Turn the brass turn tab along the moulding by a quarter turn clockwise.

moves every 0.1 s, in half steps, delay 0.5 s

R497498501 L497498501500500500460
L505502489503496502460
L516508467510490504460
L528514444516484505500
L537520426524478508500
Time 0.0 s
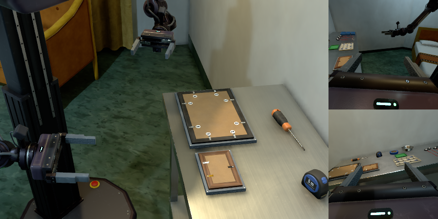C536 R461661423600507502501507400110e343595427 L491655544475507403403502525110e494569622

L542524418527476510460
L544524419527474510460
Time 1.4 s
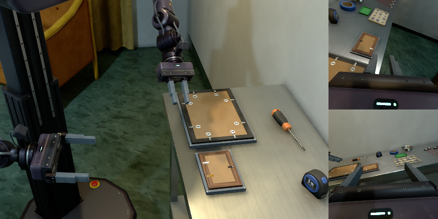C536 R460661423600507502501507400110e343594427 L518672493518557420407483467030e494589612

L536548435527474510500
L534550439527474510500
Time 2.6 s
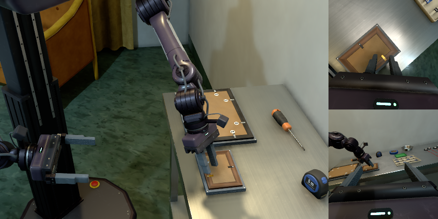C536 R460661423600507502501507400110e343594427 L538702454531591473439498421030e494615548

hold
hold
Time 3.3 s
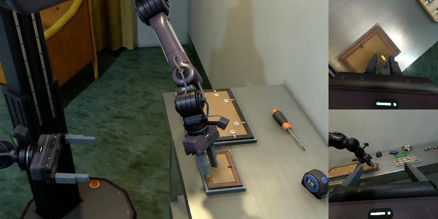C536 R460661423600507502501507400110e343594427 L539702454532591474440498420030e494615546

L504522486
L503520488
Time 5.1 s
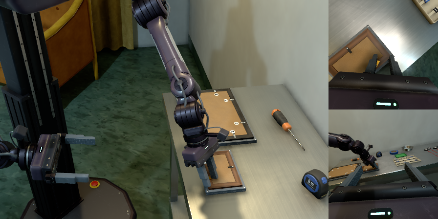C536 R460661423600507502501507400110e343594427 L538707447532591473440497420030e492612536

L501454506500500500540e502506523
L494436513500500500540e506510539
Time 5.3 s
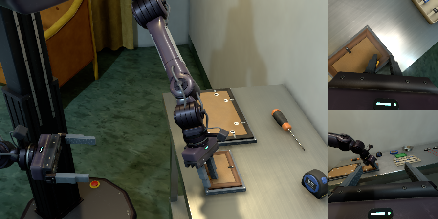C536 R461661423600507502501507400110e343594427 L538707447532591473440497420030e492612535

L484422521500500500540
L478428531500500500540
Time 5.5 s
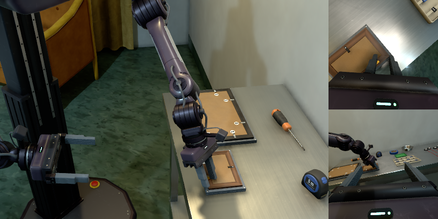C536 R460661423600507502501507400110e343594427 L537706446532591473440497420030e492613535

L476440534500500500540
L478460531500500500540
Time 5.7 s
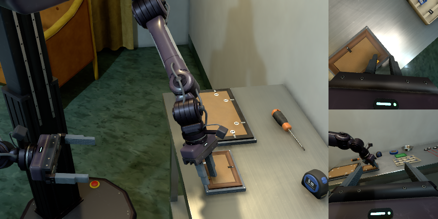C536 R460661423600507502501507400110e343594427 L537703446531591473440497420030e492613537

L485478524500500500540
L493492515502500501540
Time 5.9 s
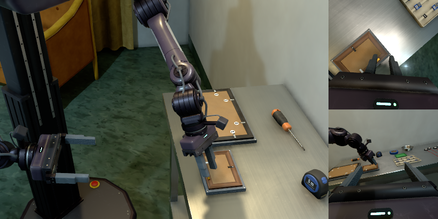C536 R460661423600507502501507400110e343594427 L536695448531591473440497420030e493614542

L497498505502500501540
L499500502500500500500
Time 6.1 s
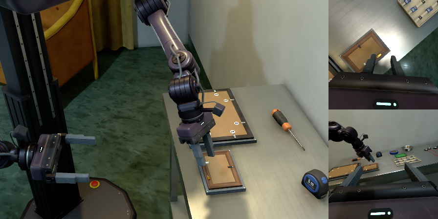C536 R460661423600507502501507400110e343594427 L533687452532591473440497420046e493616549

hold
hold
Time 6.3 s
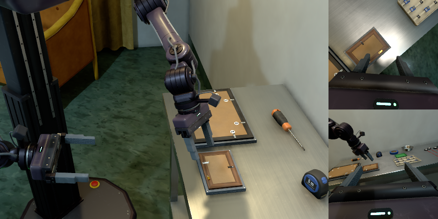C536 R460661423600507502501507400110e343594427 L531683455532591473440497420070e492617554

hold
hold
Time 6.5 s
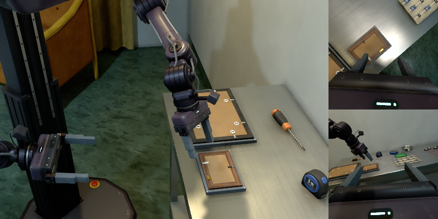C536 R460661423600507502501507400110e343594427 L531683455531591473439498420084e492617555

hold
hold
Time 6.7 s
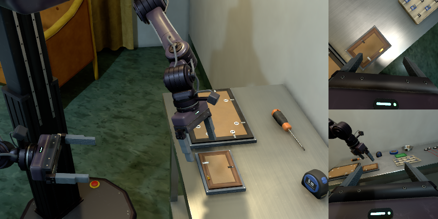C536 R460661423600507502501507400110e343594427 L531683455532591474440498420110e492617555

hold
hold
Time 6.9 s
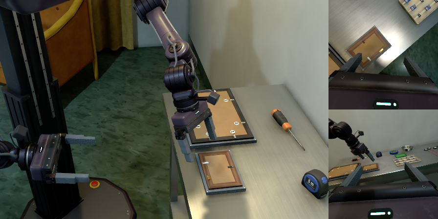C536 R460661423600507502501507400110e343594427 L531683455532591473439498420110e492617555

hold
hold
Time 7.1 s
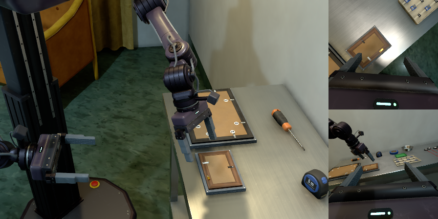C536 R460661423600507502501507400110e343594427 L531683455532591473439498420110e492617555

hold
hold
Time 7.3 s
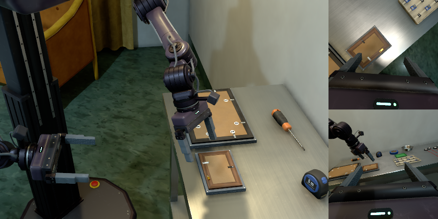C536 R460661423600507502501507400110e343594427 L531683455532591473439498420110e492617555

hold
hold
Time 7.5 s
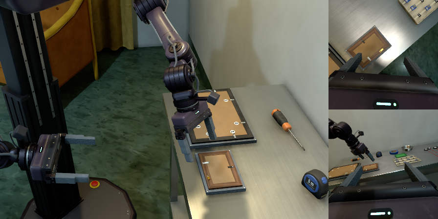C536 R460661423600507502501507400110e343594427 L531683455532591473439498420110e492617555

done
